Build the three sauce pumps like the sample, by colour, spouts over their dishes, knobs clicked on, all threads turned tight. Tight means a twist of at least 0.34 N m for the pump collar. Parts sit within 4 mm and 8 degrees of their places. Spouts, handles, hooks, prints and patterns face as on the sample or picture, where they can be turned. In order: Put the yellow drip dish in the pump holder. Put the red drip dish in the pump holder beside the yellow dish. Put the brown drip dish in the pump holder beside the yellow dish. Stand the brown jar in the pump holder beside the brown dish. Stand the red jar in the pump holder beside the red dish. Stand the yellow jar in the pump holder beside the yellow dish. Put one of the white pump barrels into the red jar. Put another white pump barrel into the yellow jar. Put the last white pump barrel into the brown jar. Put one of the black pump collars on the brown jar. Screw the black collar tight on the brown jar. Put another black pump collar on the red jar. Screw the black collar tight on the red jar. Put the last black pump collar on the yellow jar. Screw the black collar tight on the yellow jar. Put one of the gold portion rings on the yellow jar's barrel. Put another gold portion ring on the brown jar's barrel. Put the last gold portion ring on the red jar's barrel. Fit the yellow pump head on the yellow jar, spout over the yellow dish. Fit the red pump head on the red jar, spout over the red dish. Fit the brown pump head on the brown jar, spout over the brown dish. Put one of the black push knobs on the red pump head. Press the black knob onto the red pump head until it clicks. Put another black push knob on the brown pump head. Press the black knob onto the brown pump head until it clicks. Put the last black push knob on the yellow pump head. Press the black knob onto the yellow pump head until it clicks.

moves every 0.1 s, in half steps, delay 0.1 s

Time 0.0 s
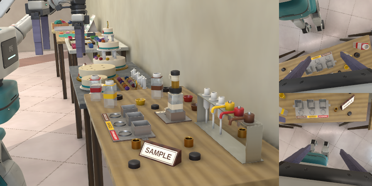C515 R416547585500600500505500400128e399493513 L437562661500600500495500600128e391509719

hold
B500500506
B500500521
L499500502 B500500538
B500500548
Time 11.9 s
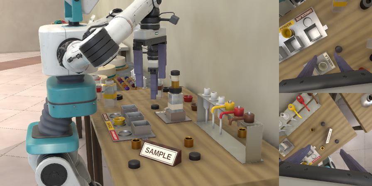C515 R510571557500600501443500418128e475533497 L519616677499600500516501599073e476528733

L587502589500524488500e486514520
L586502586497524489500e491520515
L588504587497522489500e497522510
L587508589497522489500
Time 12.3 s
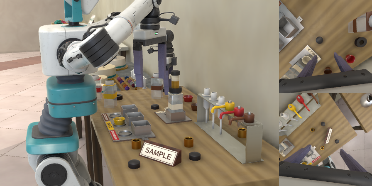C515 R510571557500600501443500418128e475533497 L539616697506600497534501594073e473533738

L586510586497524489500
L580514580497522489500
L572520571497518489500
L552524549500514493500
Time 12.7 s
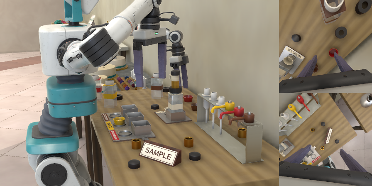C515 R510571557500600500443500418128e475533497 L557619716512599492549501587073e475540737

L533526527500508496500
L515516509
hold
L501500498
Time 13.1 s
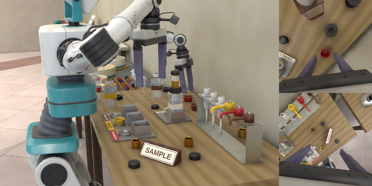C515 R510571557500600500443500418128e475533497 L563623722514599491553500585073e479546734

hold
hold
hold
L501522498
L501542498500502500500e503516495
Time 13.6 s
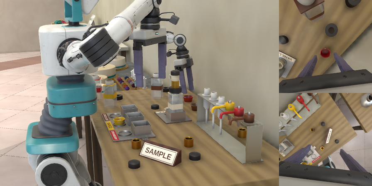C515 R510571557500600500443500418128e475533497 L563624721515598491553500585073e479546734

L500548500e506518494
L502538501e502514497
L500522500e499510497
L500506500
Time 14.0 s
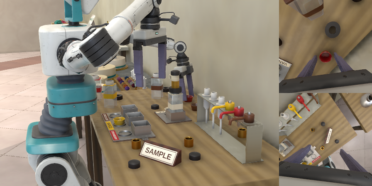C515 R510571557500600500443500418128e475533497 L563633721514599491554500584073e480550732

hold
L500500500500500500472
hold
hold
hold
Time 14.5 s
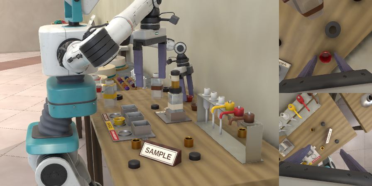C515 R510571557500600500443500418128e475533497 L563633721515599491554500584067e480550732

hold
hold
hold
L500500500500500500493
L500500500500500500504
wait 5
L495476497500502500500
L487454487500508500500
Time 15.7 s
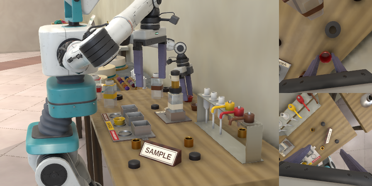C515 R510571557500600500443500418128e475533497 L563633721514599491554500584050e480550732

L465442465500520500500
L443444443500532500500
L426454428500542500500e460462537
L418468419499548502500e464472530
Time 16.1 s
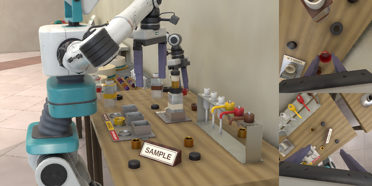C515 R510571557500600500443500418128e475533497 L554621712514598489569499573050e474543739

L413482416498550503500e471482522
L412490413498552503500e480486514
L413492411499552502500
L416492411499552502500
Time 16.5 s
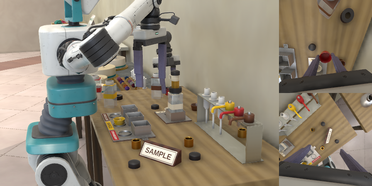C515 R510571557500600500443500418128e475533497 L534617693508598485591499541050e467538744

L420494408499552502500
L423492403499552502500e521492480
L427494399499552502500e532490470
L433492397499552502500e540490461
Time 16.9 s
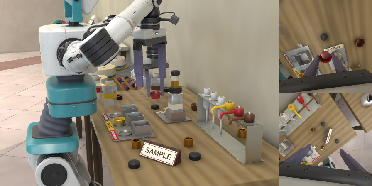C515 R510571557500600500443500418128e475533497 L517615673501599483600499503050e469536743

L436492397499552502500e546488450
L441492395499552502500
L446492391497552501500
L450494389497550501500
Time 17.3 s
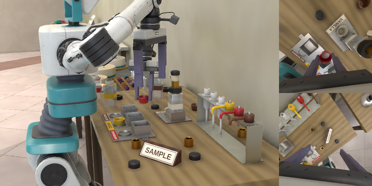C515 R510571557500600500443500418128e475533497 L503613649494599484593500463050e479534731

L452496388500550500500e554496402
L454498389500550500500e547496393
L456506390497550501500e539510391
L458518391497548501500e531520388
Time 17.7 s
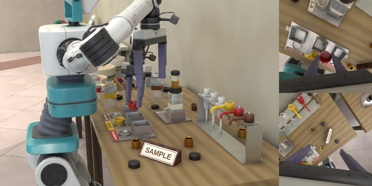C515 R510571557500600500443500418128e475533497 L490613622487599489568501426050e493534703

L463536406498542499500
L470552424498532499500
L484554456498518499500
L494544483498508499500
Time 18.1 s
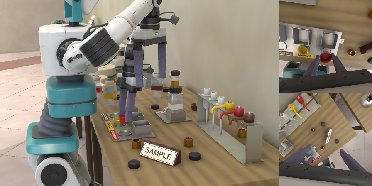C515 R510571557500600500443500418128e475533497 L484623605485599492547501412050e496542684

L499524497
L500506500
L500500500
hold
L500502500
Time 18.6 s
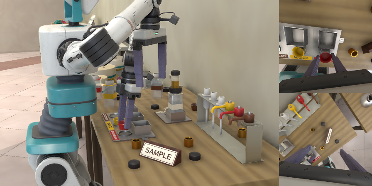C515 R510571557500600500443500418128e475533497 L483626604485598492546500411050e496543683

L500514500
L501526503
L501526503
L500522500e500504496
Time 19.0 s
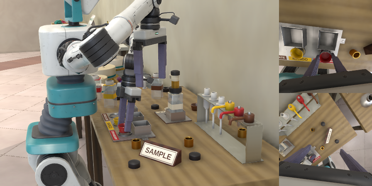C515 R510571557500600500443500418128e475533497 L483630605485598492546500411050e496545683

hold
L500502500
hold
hold
L502502501500500500515
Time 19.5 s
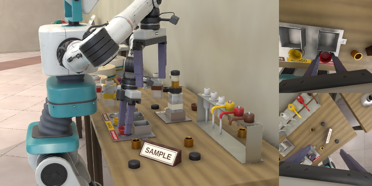C515 R510571557500600500443500418128e475533497 L483632605485598492546500411050e496546682

hold
L500502500
hold
hold
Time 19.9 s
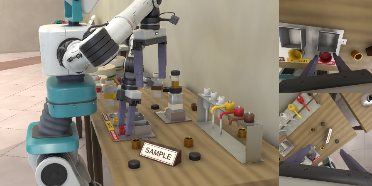C515 R510571557500600500443500418128e475533497 L483632605485598492546500411065e496546683

hold
L500472500
L500446507500498500508
L504440544500486500500
L506448585500476500500
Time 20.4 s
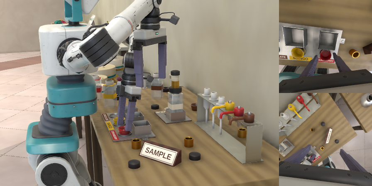C515 R510571557500600500443500418128e475533497 L483626605485598492547500412065e496543684

L508464612499468502500e476468623
L508480623499464502500e461472633
L508492628502464501500
L509496626502462501500
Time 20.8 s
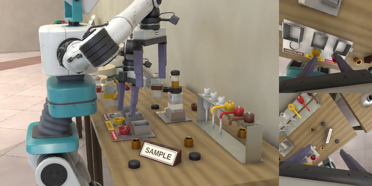C515 R510571557500600501443500418128e475533497 L485618628487598487566499425073e491536710

L515500628502460501500
L525500626502460501500e415500608
L542500621502456501500e416500587
L562500611502452501500e425504567
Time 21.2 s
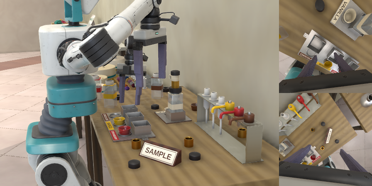C515 R510571557500600501443501418128e475533497 L489617656491598484585499448073e474536737

L583502596502452501500e455510536
L600500578502452501500e482504515
L613500556502452501500e516504489
L625500537503456499500e537502473
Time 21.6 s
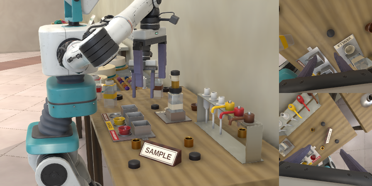C515 R510571557500600501443500418128e475533497 L507617677497598482598500483073e463537747

L628502520503458499500e553502457
L630502508501460498500e559504447
L632504501501462498500e564510436
L630506500501464498500e564516427
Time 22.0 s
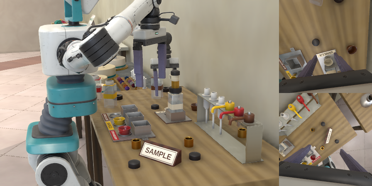C515 R510571557500600500443500418128e475533497 L535617683502598482599501516073e474538739

L624512499502466497500e561522420
L610520498502468497500e557530415
L580526499502476497500e541528431
L548528498501488498500
